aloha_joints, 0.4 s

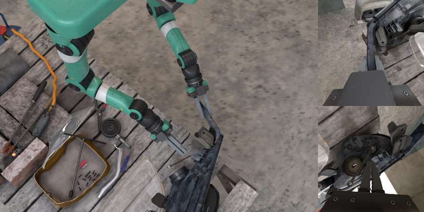R joints -19 -12 94 -19 -26 61, 387 -101 968, 83 14 -54, 21 82 53, 3. L joints -18 -15 97 2 -33 -1, 349 82 947, 72 -25 -65, -31 -95 2, 22. Torso joints 474. Base. Camera 650 -521 2559, -26 28 -92, 72 70 1
[-0.316, -0.261, 1.701, 0.034, -0.575, -0.012, 0.28, -0.333, -0.214, 1.639, -0.326, -0.450, 1.069, 0.04, 0.474, 0.000, 0.000, 0.000]

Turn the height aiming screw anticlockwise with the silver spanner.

[-0.319, -0.261, 1.701, 0.022, -0.573, -0.003, 0.16, -0.143, -0.300, 1.690, 0.261, -0.363, 0.624, 0.23, 0.474, 0.000, 0.000, 0.000]
